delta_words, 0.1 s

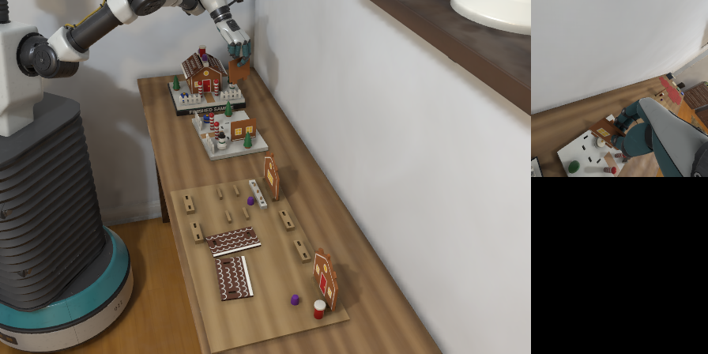R -62 714 1563, 1 100 -1, 73 -2 -68, 2, tips 15 37 124, 24 55 124, 7 53 126, -10 43 56, -22 42 51. Base. Camera 955, 2 60 80, 100 -3 0

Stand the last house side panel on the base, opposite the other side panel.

R left 5 down 44 near 6 cw 7 close 2t498511496i499496499m498492496r500500500l500500500
